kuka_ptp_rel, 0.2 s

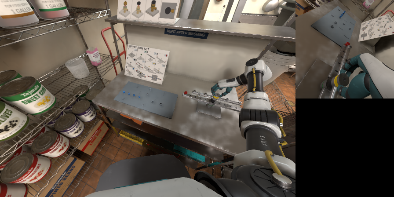R joints 48 49 51 70 -102 -76, 471 -553 1025, 0 0 -100, 56 83 0, 23, tips 14 28 124, 24 66 125, 6 67 124, -10 40 64, -21 39 58. Torso joints 425. Base. Camera 72 -17 1524, 65 -8 -76, -13 -99 0

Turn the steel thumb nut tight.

PTP_REL {A1 -11.58, A2 4.98, A3 12.82, A4 6.23, A5 10.94, A6 16.77}
GRIP(7.7)
SET_thumb({thumb_x 0.9, thumb_y 4.8, thumb_z -2.6})
SET_index({index_x -0.2, index_y -2.2, index_z -1.2})
SET_middle({middle_x -0.3, middle_y -2.3, middle_z -1.0})
SET_ring({ring_x 0.0, ring_y 0.0, ring_z -2.6})
SET_little({little_x 0.2, little_y 0.0, little_z -1.4})
